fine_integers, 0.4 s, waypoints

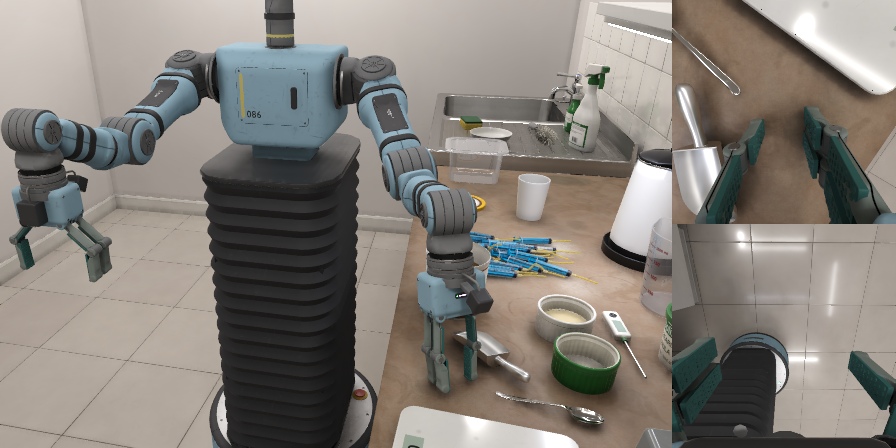R 553 -212 106, 0 0 -100, 0 -100 0, 120. L 569 413 25, 21 13 -97, 52 -86 0, 40. Camera 1223 373 536, -89 -18 -41, -20 98 0
55270,-21167,10570,31410,1,-13,11996,56878,41296,2474,-29413,-8206,-3588,3954

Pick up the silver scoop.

55273,-21167,10556,31408,-2,-17,12000,55396,44305,6987,-29055,-8857,-3711,3952
